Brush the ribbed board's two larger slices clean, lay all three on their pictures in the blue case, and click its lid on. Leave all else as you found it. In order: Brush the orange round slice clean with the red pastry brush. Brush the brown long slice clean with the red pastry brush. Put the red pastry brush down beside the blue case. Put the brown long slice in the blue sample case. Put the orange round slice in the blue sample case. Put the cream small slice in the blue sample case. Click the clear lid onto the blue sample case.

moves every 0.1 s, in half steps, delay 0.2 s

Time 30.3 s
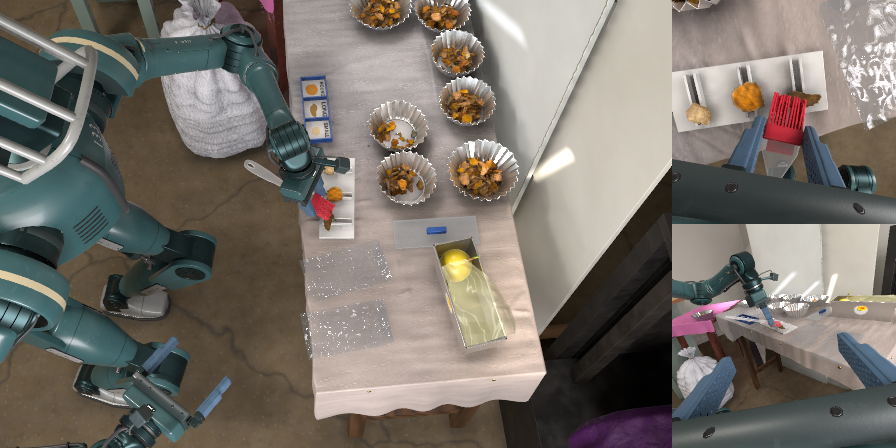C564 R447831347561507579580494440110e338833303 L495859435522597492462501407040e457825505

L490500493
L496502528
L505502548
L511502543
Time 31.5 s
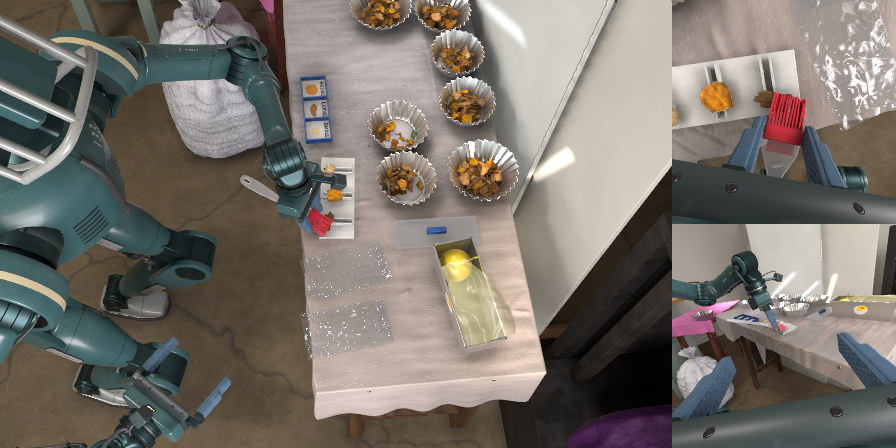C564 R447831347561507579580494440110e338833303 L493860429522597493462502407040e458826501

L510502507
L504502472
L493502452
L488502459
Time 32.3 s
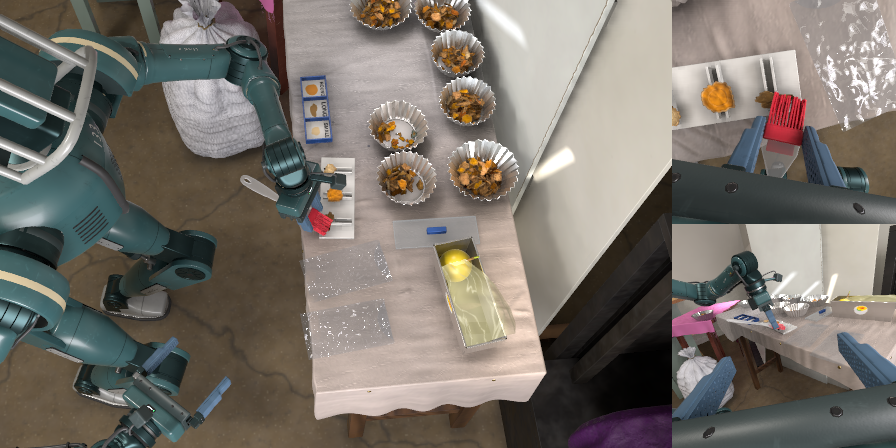C564 R447831347561507579580494440110e338833303 L493860429523597493462502407040e458826501

L510502507
L504502472
L495502452
L487502457
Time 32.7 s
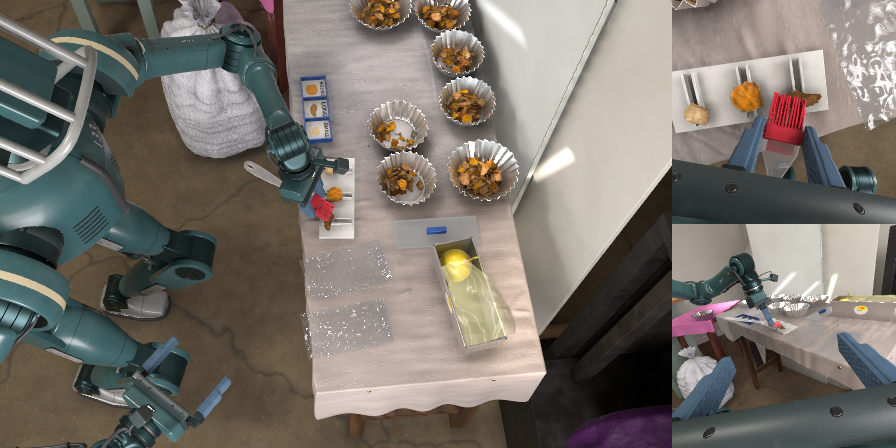C564 R447831347561507579580494440110e338833303 L495860436522597492462501407040e455825507

L487502489
L496502526
L507502548
L513502543
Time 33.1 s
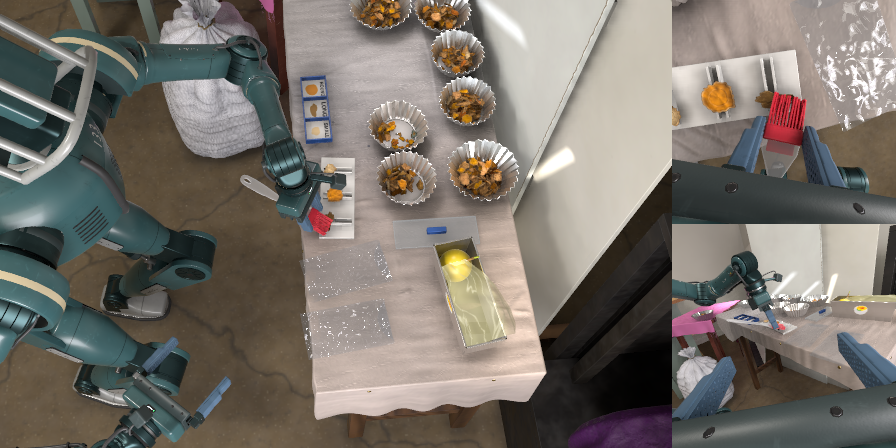C564 R447831347561507579580494440110e338833303 L493860430523597493462502407040e457826504

L509502510
L504502474
L495502452
L487502455
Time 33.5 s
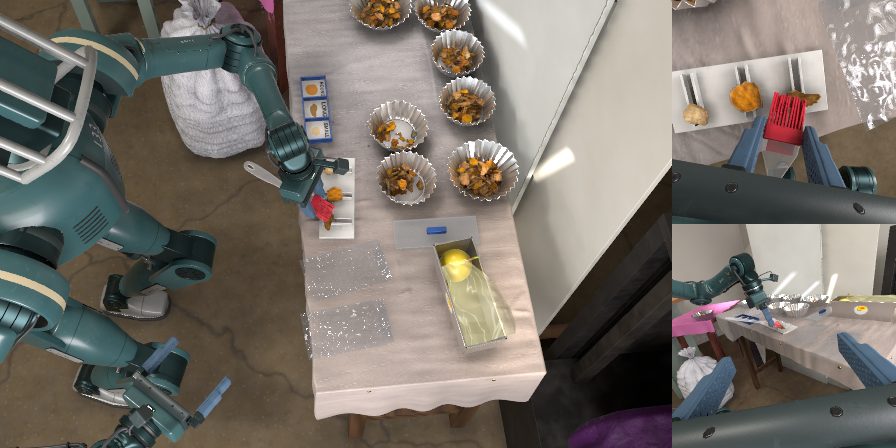C564 R447831347561507579580494440110e338833303 L495860435522597492462501407040e456825505

L487502491
L496502528
L507502548
L513502543
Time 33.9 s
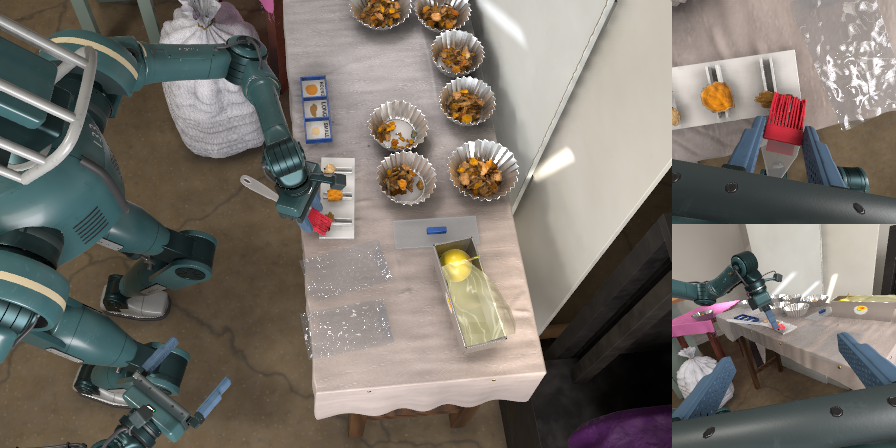C564 R447831347561507579580494440110e338833303 L493860429523597493462502407040e458826502

L511502509
L504502474
L493502452
L487502455
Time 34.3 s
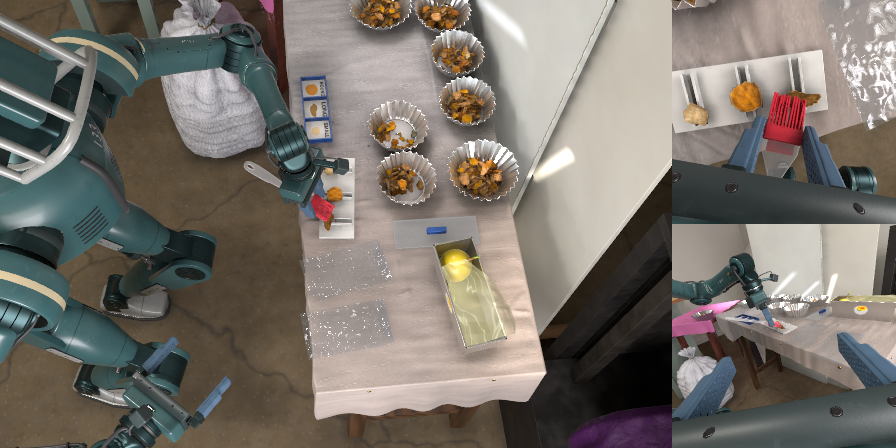C564 R447831347561507579580494440110e338833303 L495860435522597492462501407040e456825505

L489502491
L496502528
L505502548
L513502543
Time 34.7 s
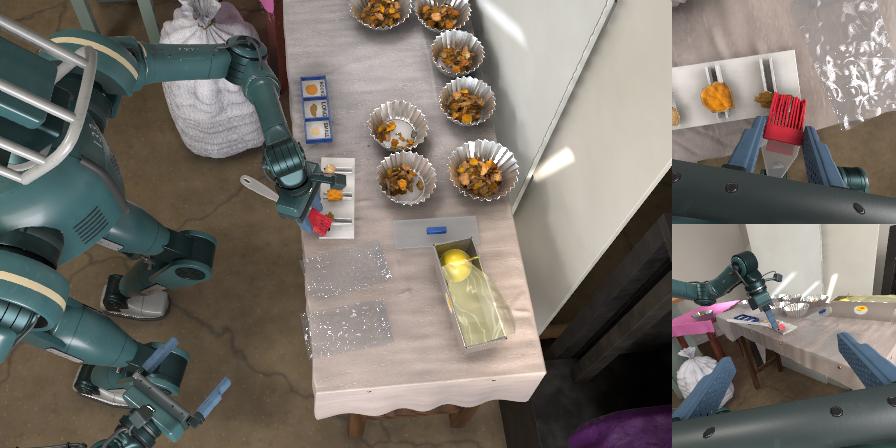C564 R447831347561507579580494440110e338833303 L493860430523597493462502407040e457826504

L511502509
L504502474
L495502452
L487502457
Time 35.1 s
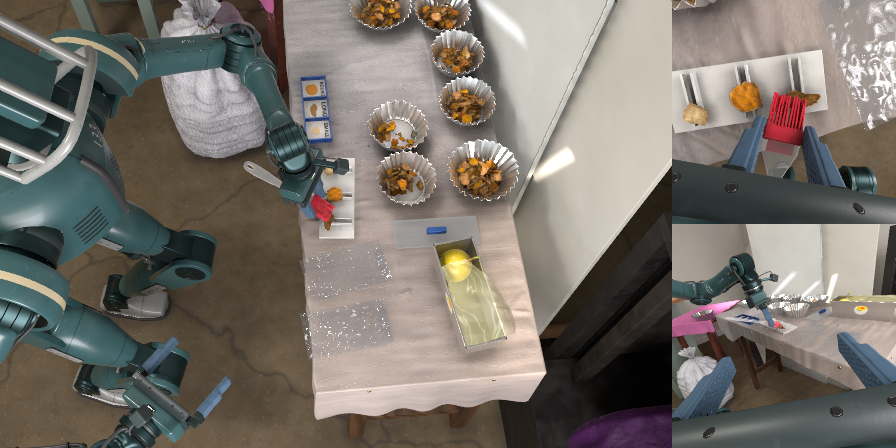C564 R447831347561507579580494440110e338833303 L495860436522597492462501407040e455825507

L489502491
L497502522
L502502528
hold
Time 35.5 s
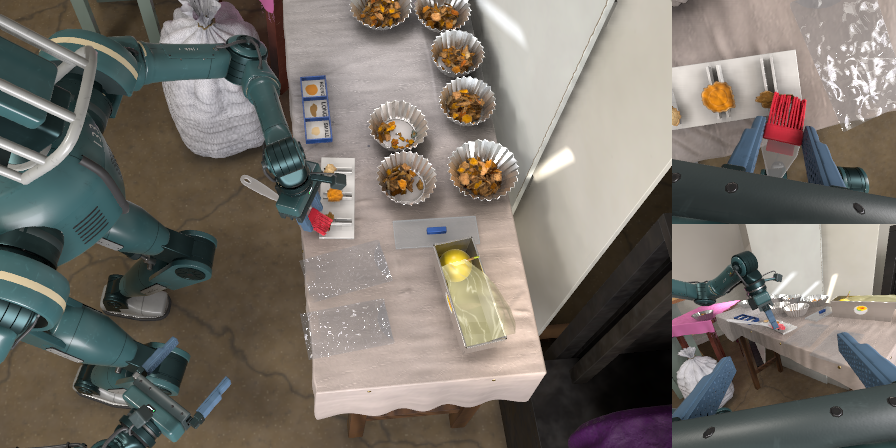C564 R447831347561507579580494440110e338833303 L493860429523597493462502407040e458826502

hold
hold
L500468502
L502438508500502500500
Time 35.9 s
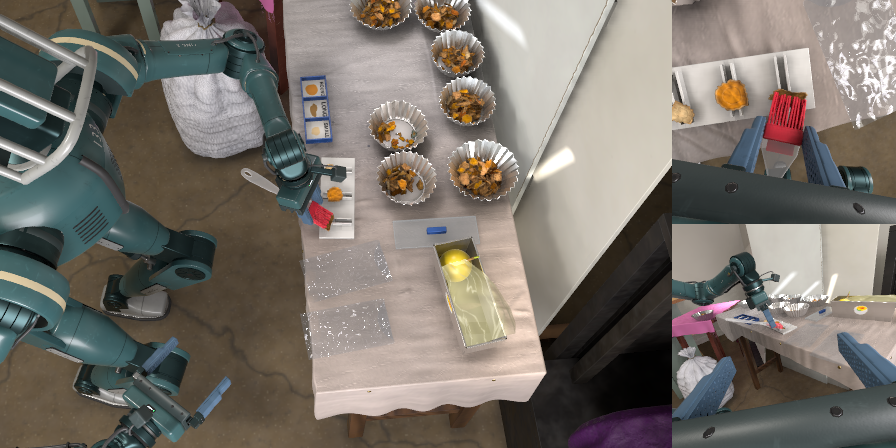C564 R447831347561507579580494440110e338833303 L493860433523597492462502407040e457825505

L514430533498508496500
L526450563494516494500
L535472586490520493500
L538490596489524491500
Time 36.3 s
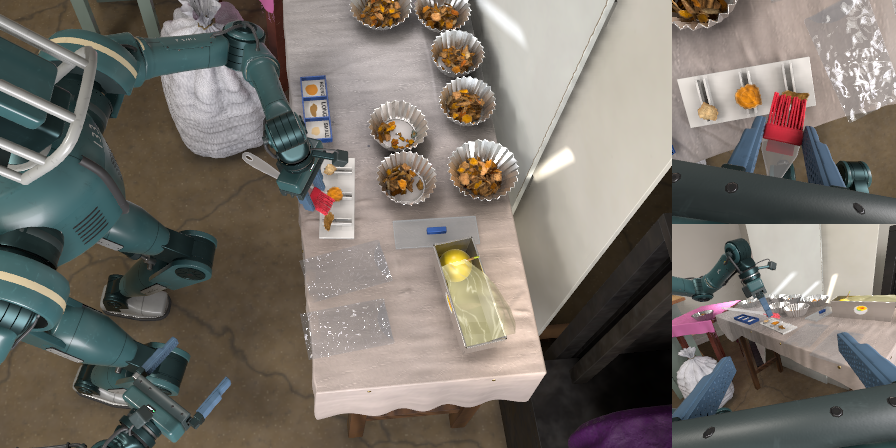C564 R447831347561507579580494440110e338833303 L495849437524597491459501409040e458821507

L540498600489524489500
L542500602489524487500
L540500600489524489500
L540498600491524488500
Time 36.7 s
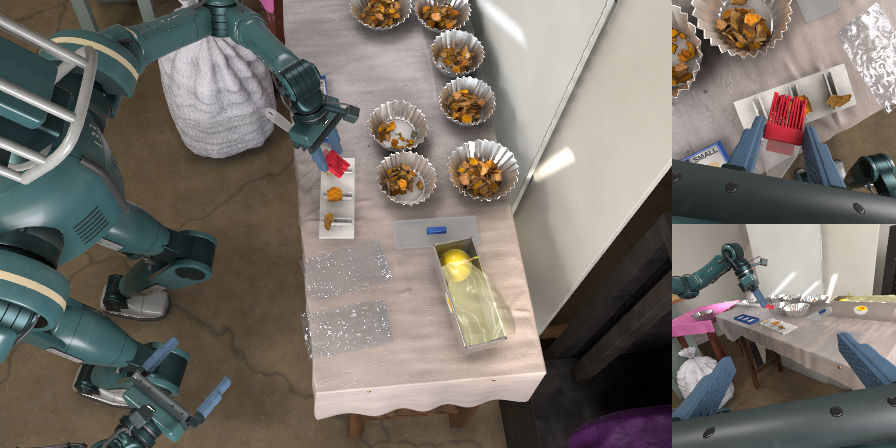C564 R447831347561507579580494440110e338833303 L503847458527594479444498417040e447817524

L540498600491524488500
L540498602489526487500
L538498600489526487500
L538500598491524488500
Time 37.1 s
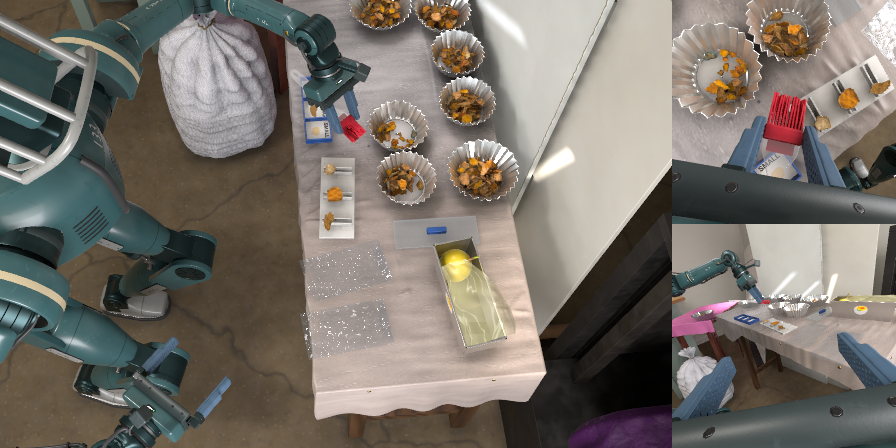C564 R447831347561507579580494440110e338833303 L513846482530589465428497431040e432811537

L538504596491524488500
L535510592491524488500
L528532574493520490500
L521556555496514494500
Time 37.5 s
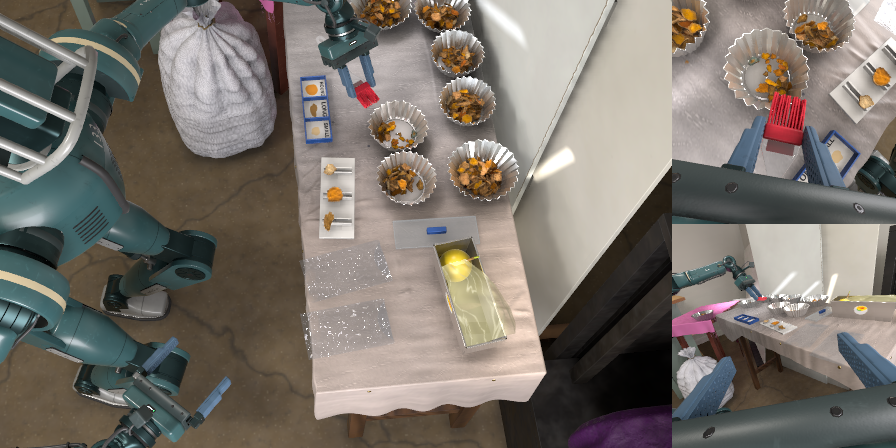C564 R447831347561507579580494440110e338833303 L520847500530584455418499443040e430810539

L510574529
L503580512500502498500
L500566500
L500548500500500500512
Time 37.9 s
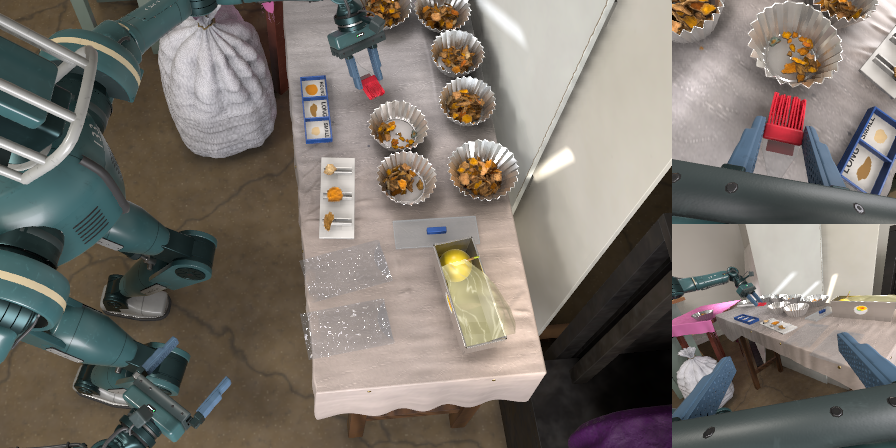C564 R447831347561507579580494440110e338833303 L523860510529582450413500450040e433815536

L500524500
hold
L500500500
hold
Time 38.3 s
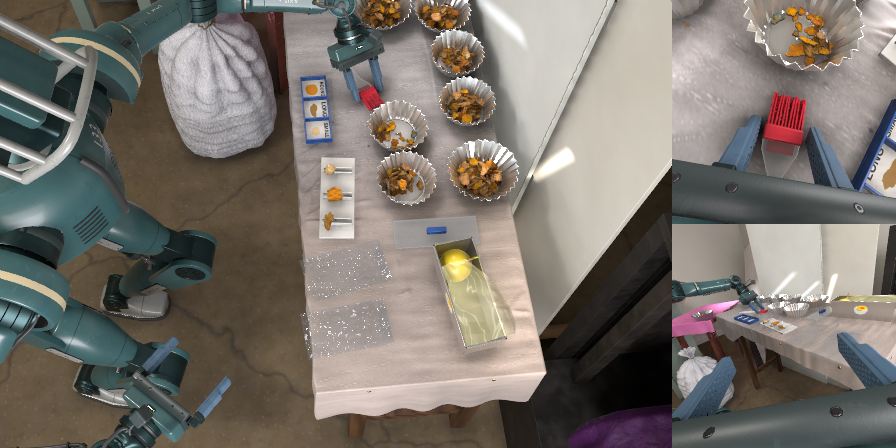C564 R447831347561507579580494440110e338833303 L523867510529581450413500451052e433818535

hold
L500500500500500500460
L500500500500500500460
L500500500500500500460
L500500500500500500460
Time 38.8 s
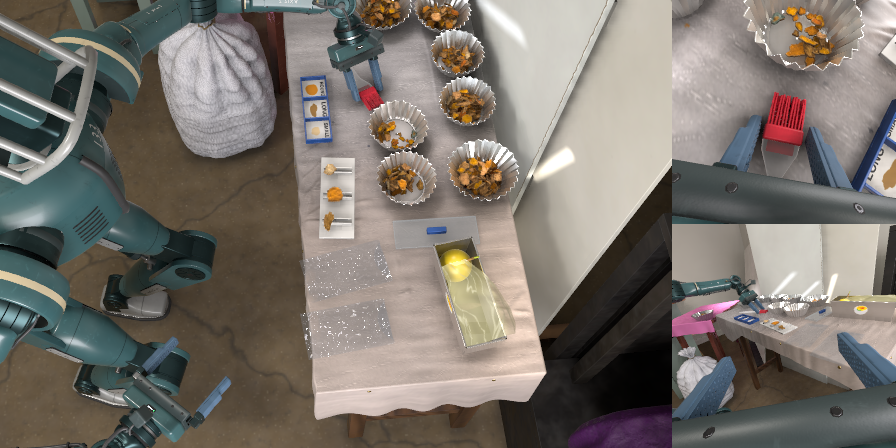C564 R447831347561507579580494440110e338833303 L523867510529582450413500451044e433818535

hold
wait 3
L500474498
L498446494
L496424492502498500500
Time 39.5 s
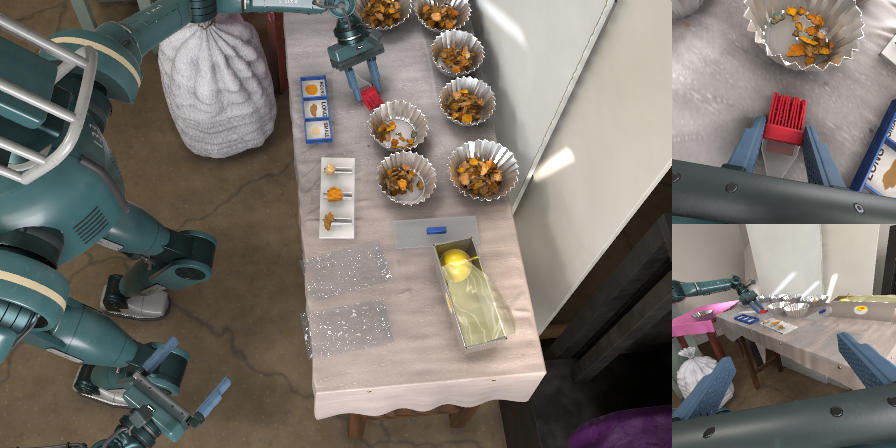C564 R447831347561507579580494440110e338833303 L523867510529582450413500451040e433818535

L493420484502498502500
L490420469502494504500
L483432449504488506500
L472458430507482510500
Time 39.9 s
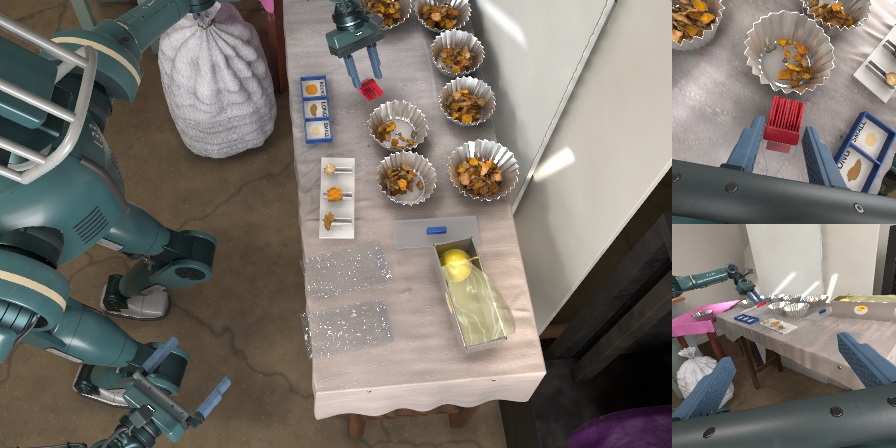C564 R447831347561507579580494440110e338833303 L522849506529583452414500448039e432811538

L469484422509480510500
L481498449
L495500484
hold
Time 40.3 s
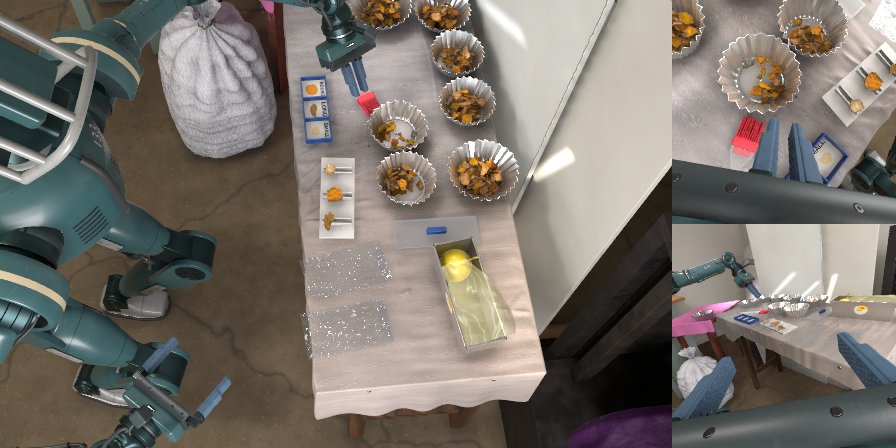C564 R447831347561507579580494440110e338833303 L517843493530586460421499439007e431809539

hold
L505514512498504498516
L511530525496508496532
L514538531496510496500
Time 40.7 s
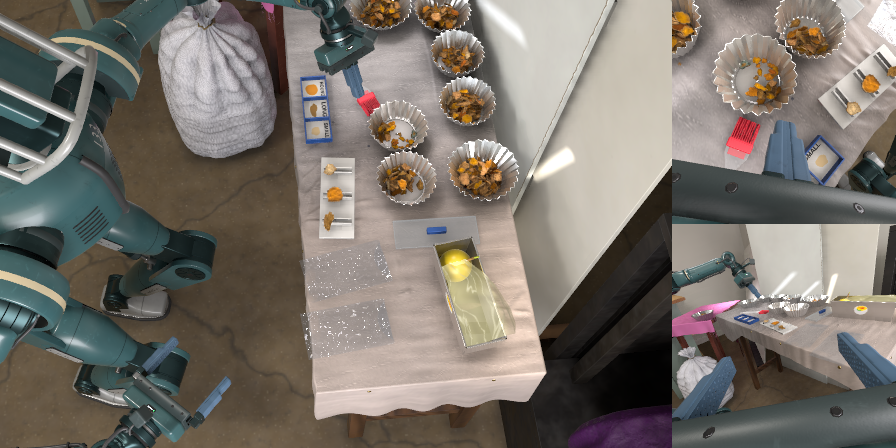C564 R447831347561507579580494440110e338833303 L517844492530586459421499439000e431809539

L514536529496510496538
L514536531496510496500
L514538531496512494530
L514548531496510494500
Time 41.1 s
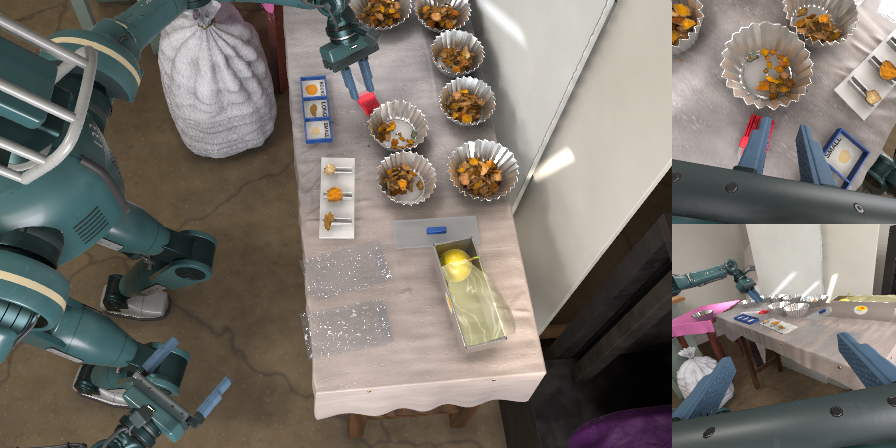C564 R447831347561507579580494440110e338833303 L520852500529584454416499446037e431812538

L514554529496508496500
L509538520498506498500
hold
hold
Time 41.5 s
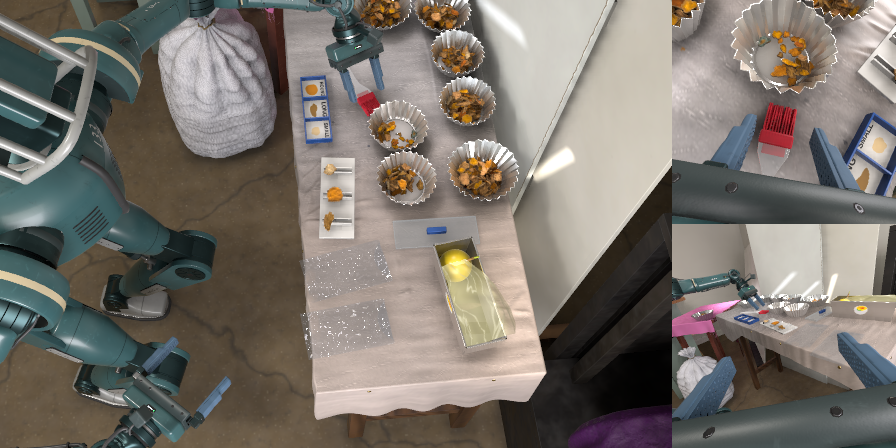C564 R447831347561507579580494440110e338833303 L522861505528582449413500451058e432815536

hold
L500510504
L498518508502500500494
L498522506
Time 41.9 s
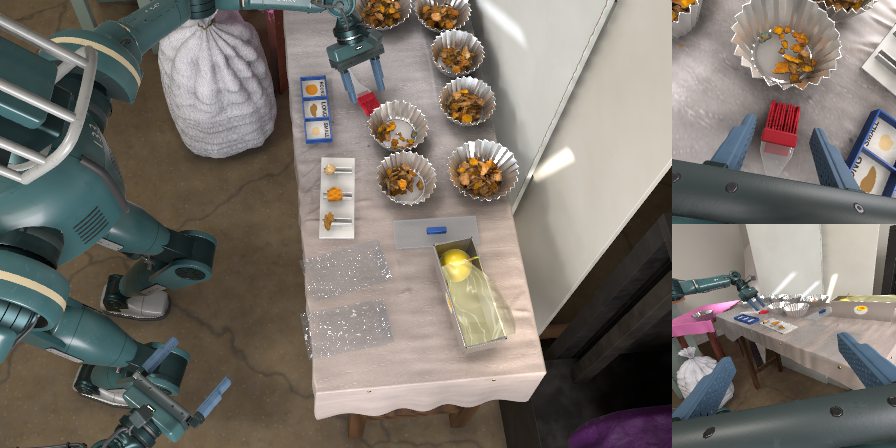C564 R447831347561507579580494440110e338833303 L523862506528582449412500452058e432816536

L500520502500502500500
L500516500
L500510500
hold
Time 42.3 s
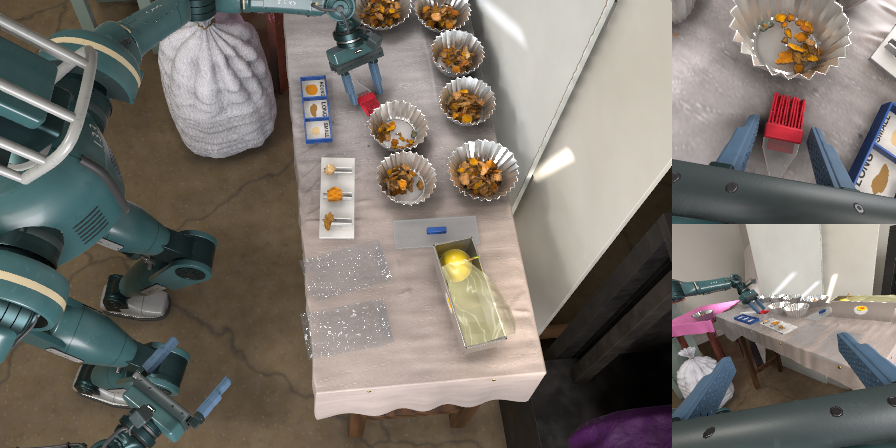C564 R447831347561507579580494440110e338833303 L522866507527582450412500453052e433817535

hold
L500500500500498500460
L500500500500500500460
L500498500500500500460
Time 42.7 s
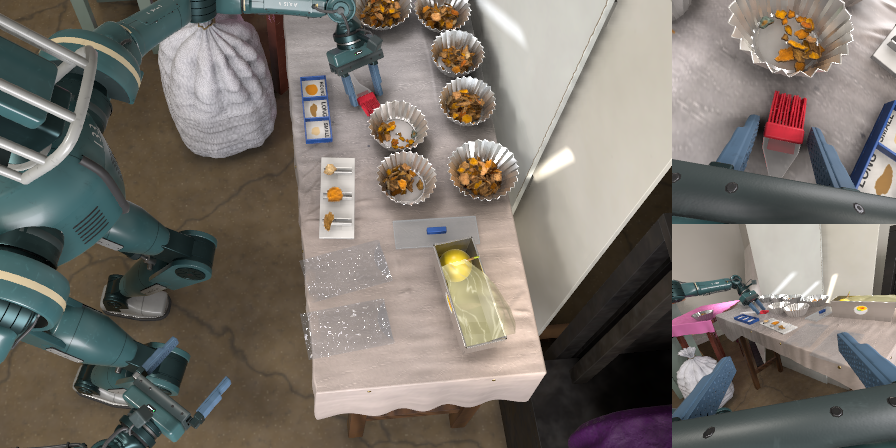C564 R447831347561507579580494440110e338833303 L522867507527582450412500452052e433818535

L500500500500500500460
hold
L500500500
hold
hold
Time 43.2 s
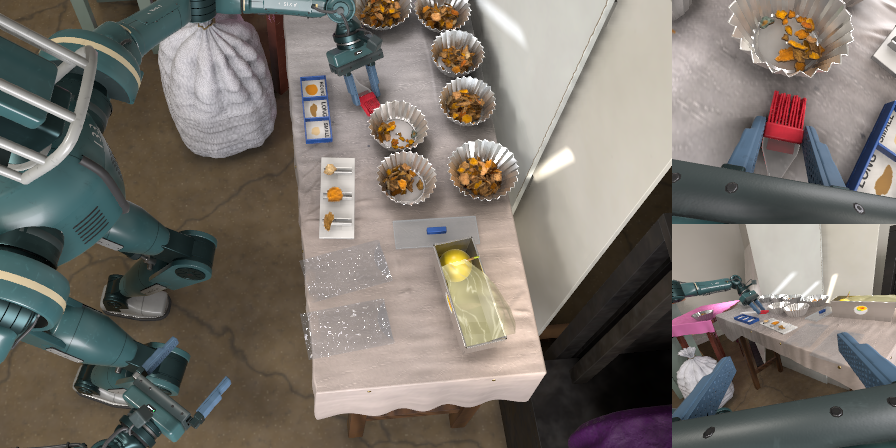C564 R447831347561507579580494440110e338833303 L522867507528582450412500452040e433818535

L490480509
L479460515500498502500
L463442512502494502500
L450440497504492504500
L444450467506486506500
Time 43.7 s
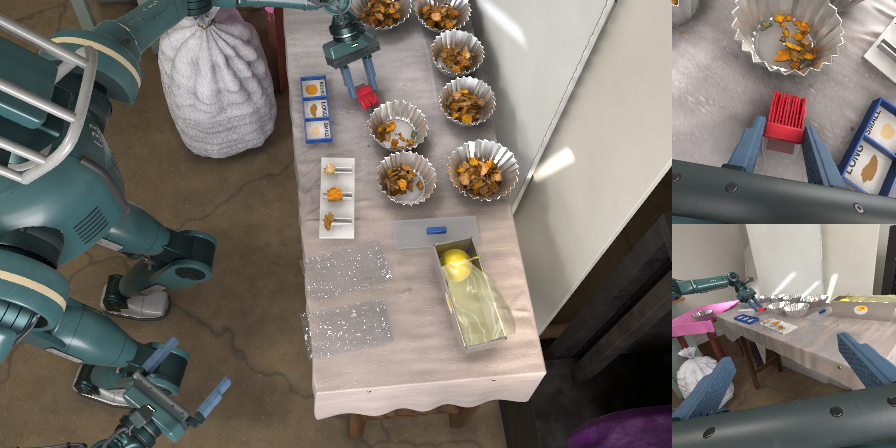C564 R447831347561507579580494440110e339833303 L519862508528582450413500451040e430815537

L446468437507482510500
L451484417507480512500
L459488410509478512500
L464492406509478512500
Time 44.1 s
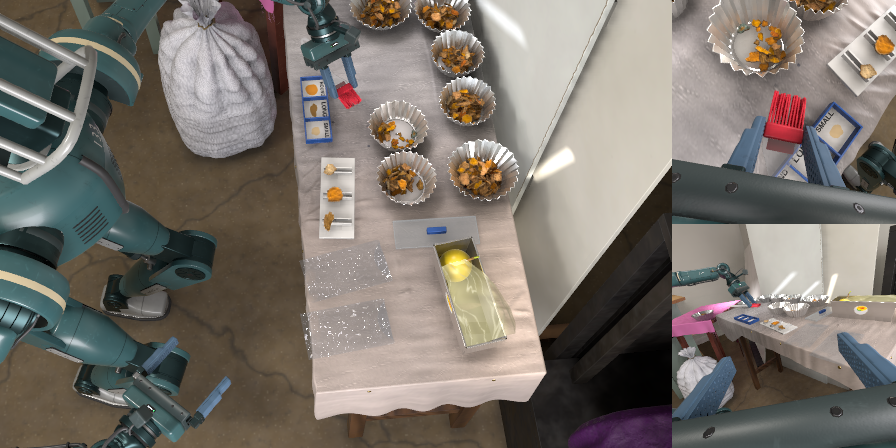C564 R447831347561507579580494440110e338833303 L508853500529586458419498442040e421805544

L470494402509476512500
L474498401509476512500
L478498403509476510500
L480498401509476510500
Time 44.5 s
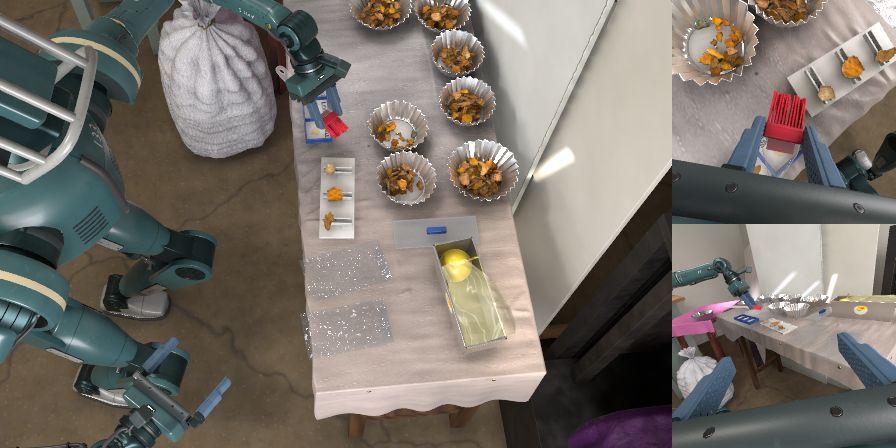C564 R447831347561507579580494440110e338833303 L501851479529590468430497429040e424808542

L480500399511476511500
L480500401511478511500
L480500401509478512500
L480506405509478510500
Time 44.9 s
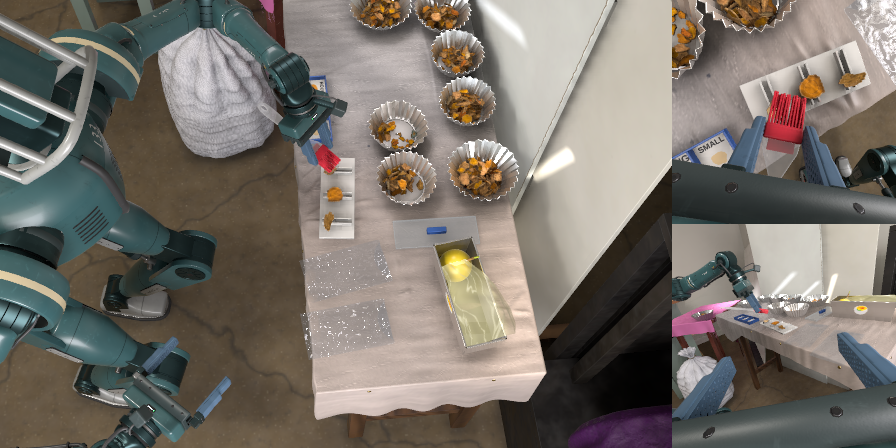C564 R447831347561507579580494440110e338833303 L497851458526594480443498418040e439817531

L485516413509480510500
L490532426506482508500
L495542440504486506500
L498530466
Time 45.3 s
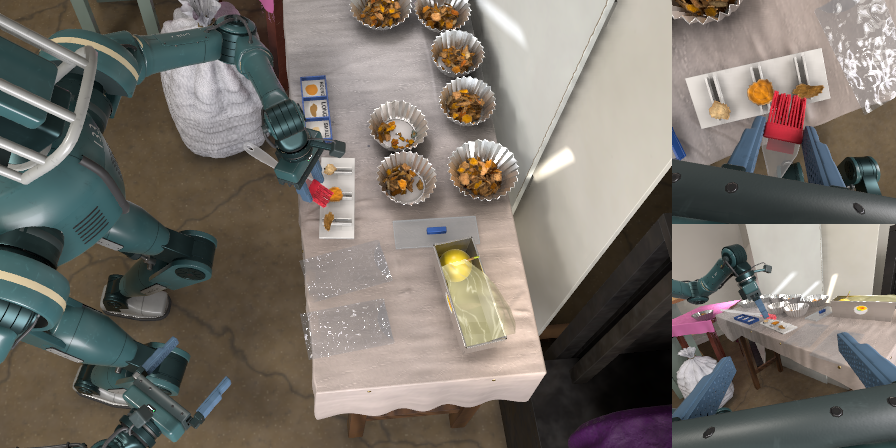C564 R447831347561507579580494440110e338833303 L493854437522597490458500409040e455825508

L499510486500498502500
L500500498
hold
hold
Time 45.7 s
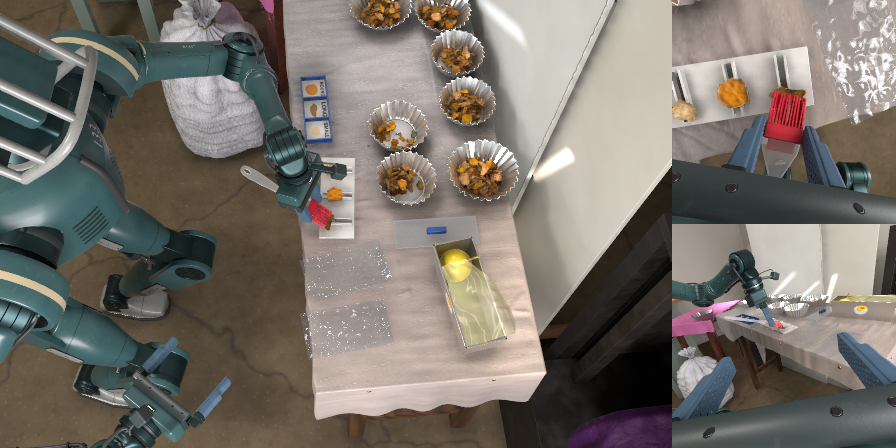C564 R447831347561507579580494440110e338833303 L493858433521597492462500408040e456827504

L500502502
L502502504
L503502518
L506502530
L506502508
L504500474
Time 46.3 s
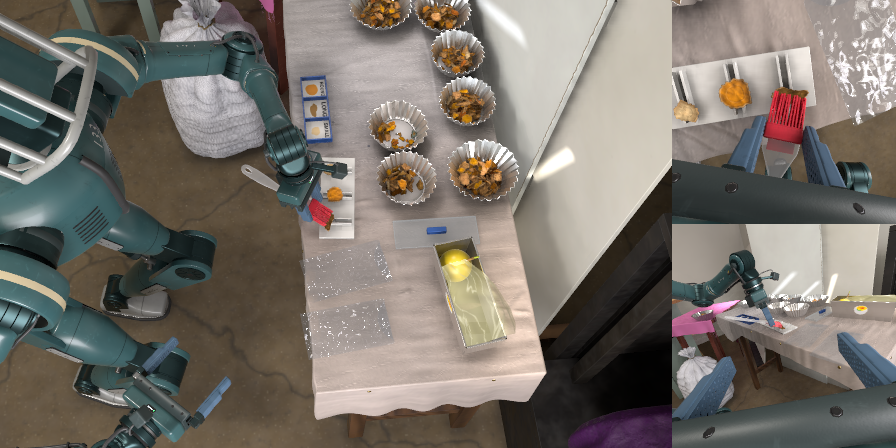C564 R447831347561507579580494440110e338833303 L493858434521597492461500408040e456827505

L495500456
L486502463
L488502495
L494502526
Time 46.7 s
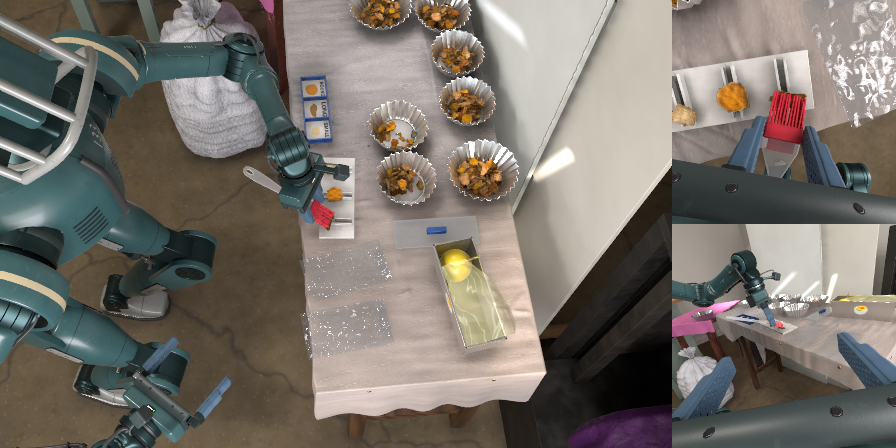C564 R447831347561507579580494440110e338833303 L494859432521598492461500408040e457827503

L505502544
L512502537500500500500
L512500507
L506502474
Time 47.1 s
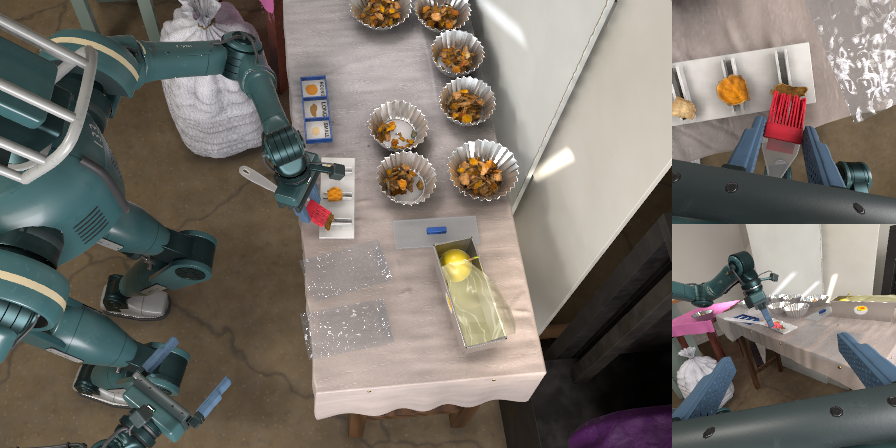C564 R447831347561507579580494440110e338833303 L492859435521597492461500408040e455827506

L495502456
L488500461
L488502493
L494502526
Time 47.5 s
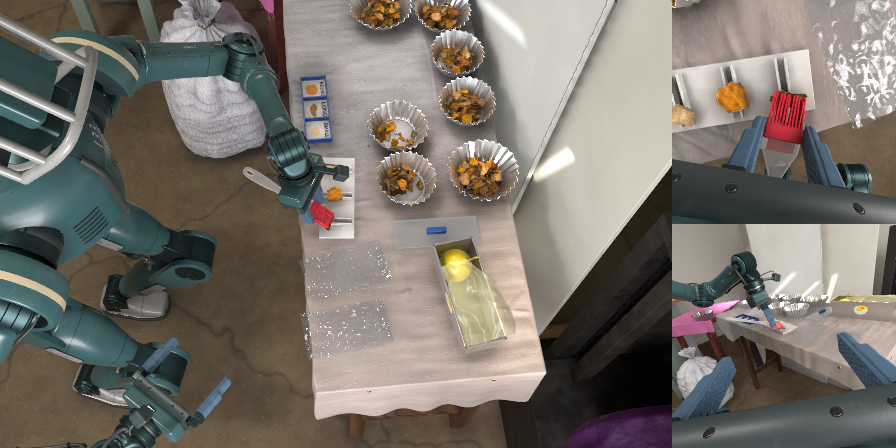C564 R447831347561507579580494440110e338833303 L494859432521597492461501408040e457827503

L505502544
L512502539
L512502507
L506502474
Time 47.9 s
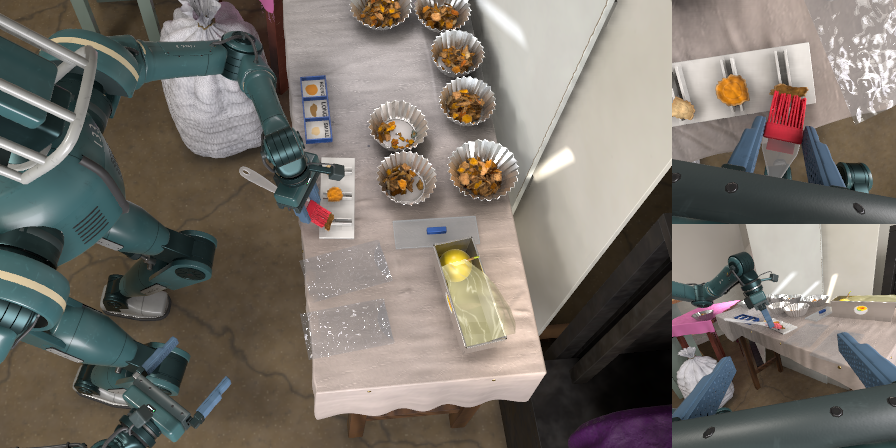C564 R447831347561507579580494440110e338833303 L492860434521597491461500408040e455827506

L495502456
L486502463
L488502493
L494502526
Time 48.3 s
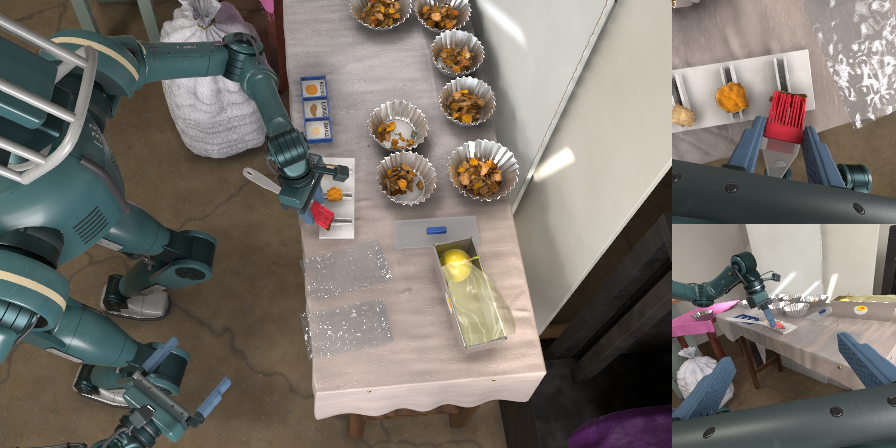C564 R447831347561507579580494440110e338833303 L494860432521597492462501408040e457827503

L505502544
L512502539
L512502507
L506502474
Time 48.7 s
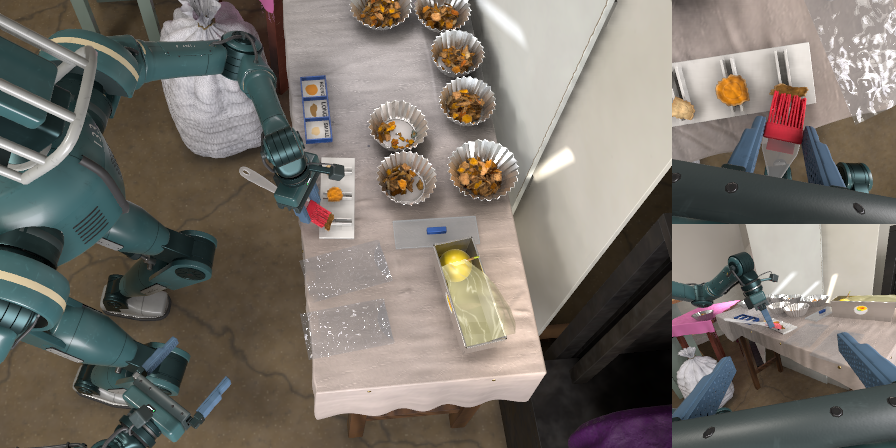C564 R447831347561507579580494440110e338833303 L492860434521597491461500408040e455827506

L495502456
L488502461
L488502493
L493502524
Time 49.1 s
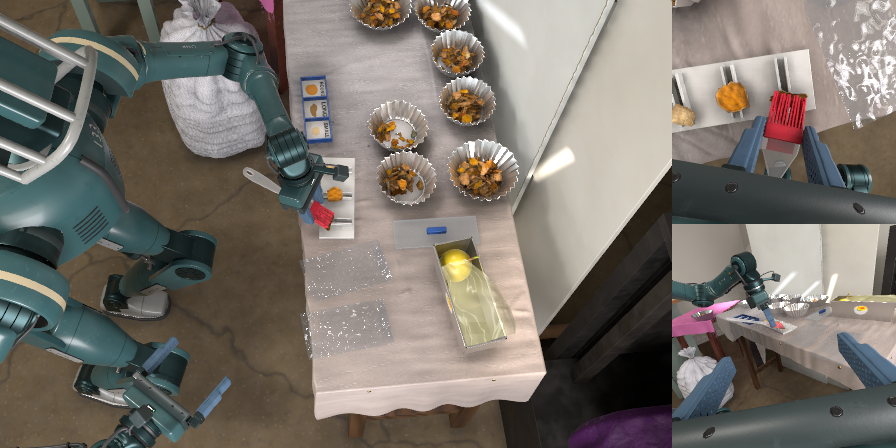C564 R447831347561507579580494440110e338833303 L494860432521597492462501408040e457827503

L504502542
L512502539
L512502507
L506502474
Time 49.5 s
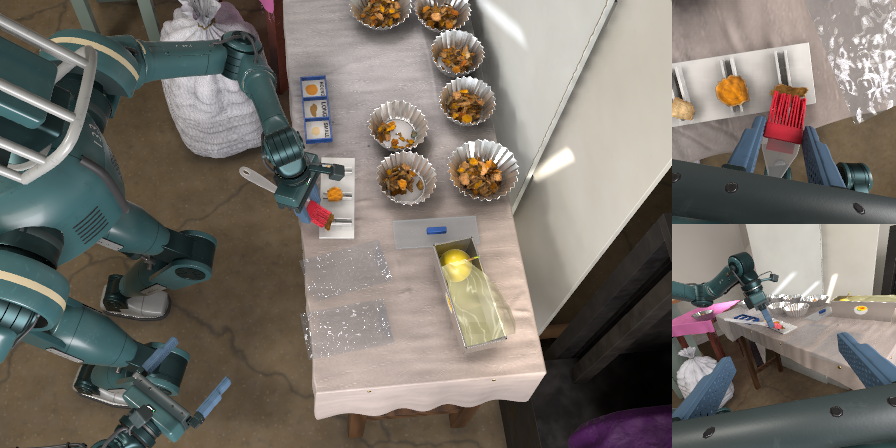C564 R447831347561507579580494440110e338833303 L493860434521597491461500408040e455827506

L495502456
L486502461
L488502493
L493502524
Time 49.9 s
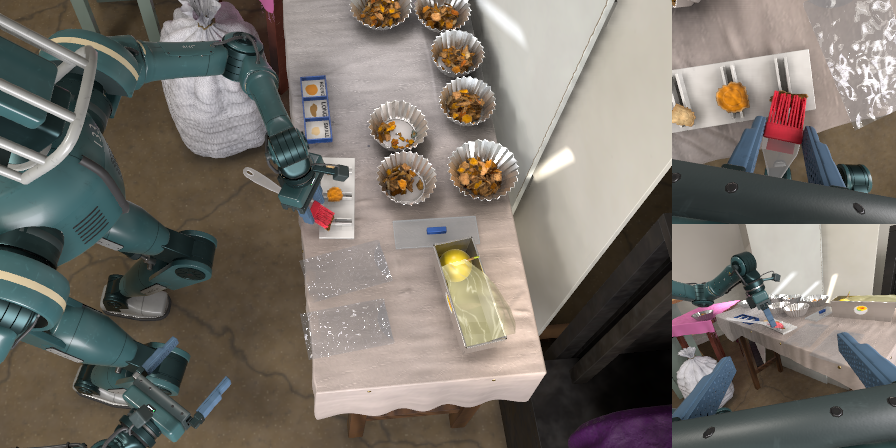C564 R447831347561507579580494440110e338833303 L494860432521597492462501408040e457827503

L504502542
L512502537
L512502507
L506502474
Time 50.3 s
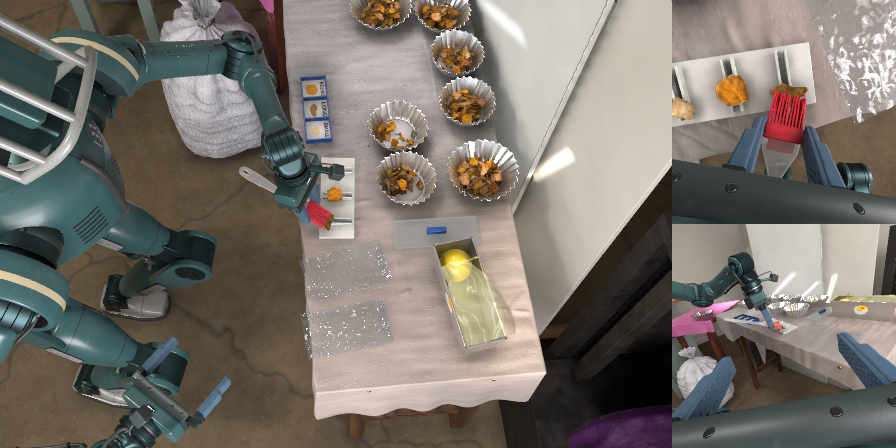C564 R447831347561507579580494440110e338833303 L493860435521597491461500408040e455826507

L495502456
L488502461
L487502491
L491502521
